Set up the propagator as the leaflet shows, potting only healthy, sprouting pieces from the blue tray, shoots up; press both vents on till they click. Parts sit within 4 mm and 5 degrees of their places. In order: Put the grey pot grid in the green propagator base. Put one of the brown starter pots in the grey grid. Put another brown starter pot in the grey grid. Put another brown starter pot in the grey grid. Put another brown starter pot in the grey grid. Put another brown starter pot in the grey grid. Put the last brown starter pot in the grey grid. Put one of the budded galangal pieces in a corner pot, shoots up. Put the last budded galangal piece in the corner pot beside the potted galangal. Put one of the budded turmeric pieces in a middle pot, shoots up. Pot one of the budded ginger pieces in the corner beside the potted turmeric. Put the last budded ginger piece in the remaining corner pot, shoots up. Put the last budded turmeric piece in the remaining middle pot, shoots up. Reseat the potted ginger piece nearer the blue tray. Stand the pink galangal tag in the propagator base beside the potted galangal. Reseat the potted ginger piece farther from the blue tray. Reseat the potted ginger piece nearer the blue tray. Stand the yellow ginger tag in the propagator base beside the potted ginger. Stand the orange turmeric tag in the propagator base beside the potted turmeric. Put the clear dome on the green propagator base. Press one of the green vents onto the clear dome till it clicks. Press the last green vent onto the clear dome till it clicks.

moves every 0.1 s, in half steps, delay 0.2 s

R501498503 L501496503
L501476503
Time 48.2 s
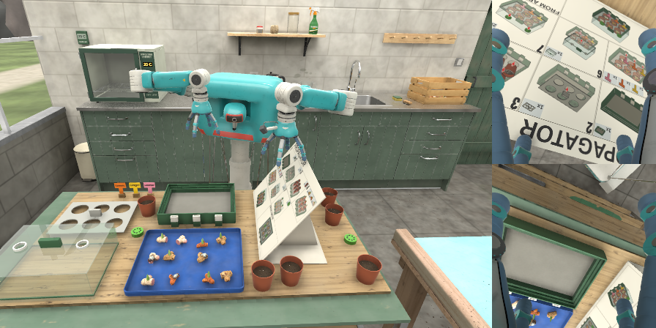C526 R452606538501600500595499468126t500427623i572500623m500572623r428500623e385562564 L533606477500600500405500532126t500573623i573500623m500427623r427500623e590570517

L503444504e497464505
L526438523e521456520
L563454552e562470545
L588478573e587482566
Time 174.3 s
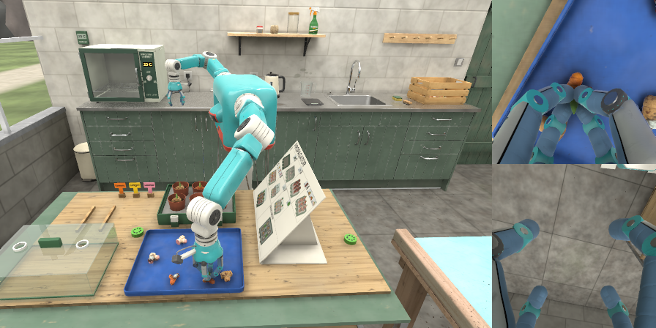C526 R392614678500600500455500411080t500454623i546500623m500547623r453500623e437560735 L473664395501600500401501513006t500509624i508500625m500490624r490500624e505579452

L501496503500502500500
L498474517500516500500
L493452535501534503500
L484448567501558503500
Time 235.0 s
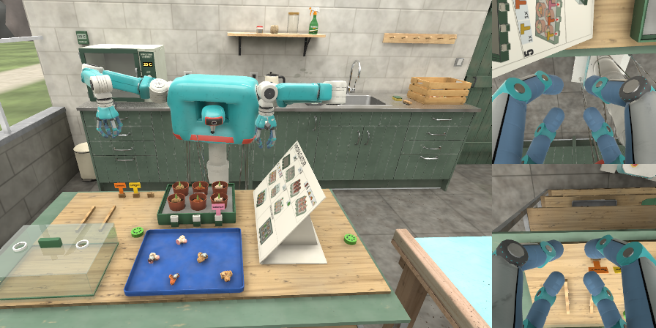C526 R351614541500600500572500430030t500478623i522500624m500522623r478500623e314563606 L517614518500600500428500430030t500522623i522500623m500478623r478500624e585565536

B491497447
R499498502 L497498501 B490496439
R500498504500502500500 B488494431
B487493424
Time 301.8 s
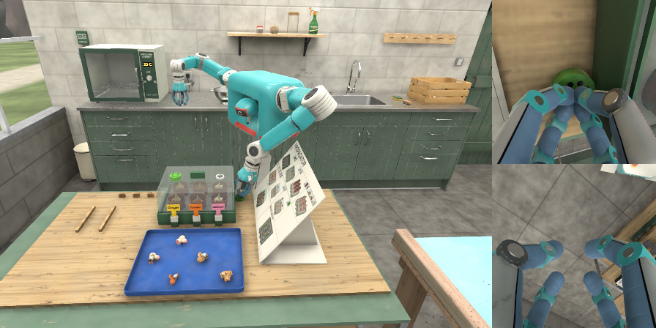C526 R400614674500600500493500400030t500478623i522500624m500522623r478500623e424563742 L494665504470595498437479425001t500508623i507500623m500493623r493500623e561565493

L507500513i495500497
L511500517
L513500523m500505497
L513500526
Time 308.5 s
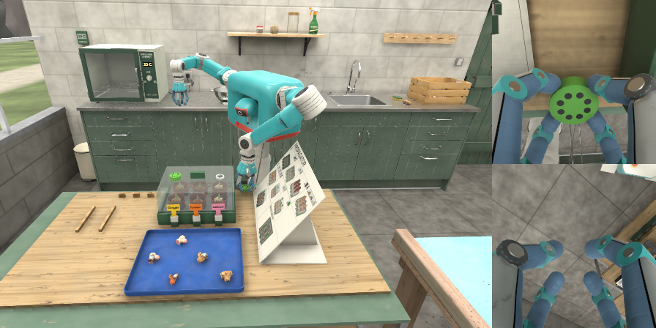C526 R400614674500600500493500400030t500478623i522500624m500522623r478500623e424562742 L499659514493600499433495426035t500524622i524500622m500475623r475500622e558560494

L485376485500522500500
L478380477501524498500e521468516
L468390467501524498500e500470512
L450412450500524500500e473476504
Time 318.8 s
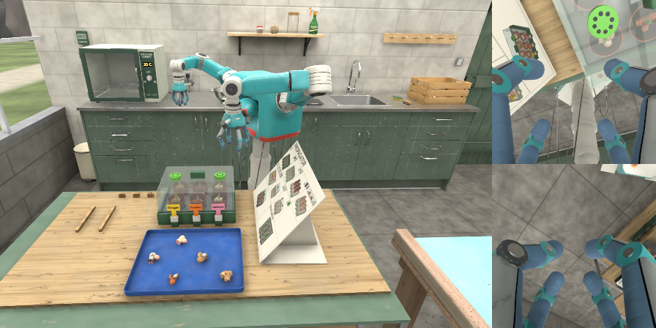C526 R400614674500600500493500400030t500478623i522500624m500522623r478500623e424563742 L487606497501600501409501458070t500542624i542500623m500458623r458500623e559547498

hold
hold
hold
hold
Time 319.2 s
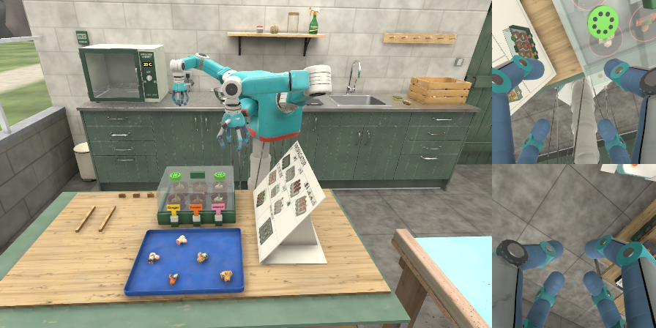C526 R400614674500600500493500400030t500478623i522500624m500522623r478500623e424563742 L487606497501600501409501458070t500542624i542500623m500458623r458500623e559547498

done
